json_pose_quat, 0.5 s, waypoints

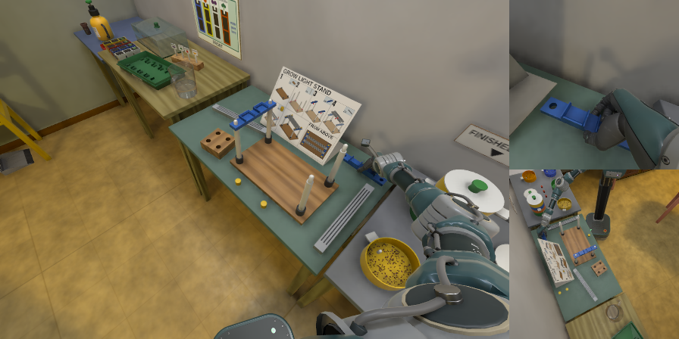R 561 -619 15, 32 15 -93, 44 -90 0, 18, tips 15 22 124, 16 68 125, 6 43 73, -10 40 65, -21 39 59. Base. Head -15 52. Camera 125 -26 738, 59 -16 -79, -26 -97 0
{"arm": {"position": [0.561, -0.619, 0.015], "rotation": [0.039, -0.958, -0.220, -0.178], "gripper": 0.018, "thumb": [0.015, 0.022, 0.124], "index": [0.016, 0.068, 0.125], "middle": [0.006, 0.043, 0.073], "ring": [-0.010, 0.040, 0.065], "little": [-0.021, 0.039, 0.059]}, "base": [0.000, 0.000, 0.000], "head": [-0.261, 0.908]}

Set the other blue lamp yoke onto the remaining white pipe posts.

{"arm": {"position": [0.561, -0.619, 0.029], "gripper": 0.003, "thumb": [0.017, 0.041, 0.120], "index": [0.017, 0.052, 0.121], "middle": [0.006, 0.043, 0.067], "ring": [-0.010, 0.040, 0.059], "little": [-0.020, 0.040, 0.054]}}
